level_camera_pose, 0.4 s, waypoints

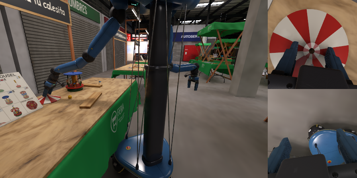R 614 352 1241, 0 100 0, 24 0 -97, 94. L -746 349 1004, -47 88 -3, -5 1 100, 57. Base. Camera 1168, 0 28 96, 100 -1 0
R654588560500600500524500403094 L314587501453588497495501600057 B500500500

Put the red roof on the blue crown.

L314587501453588497495501600019
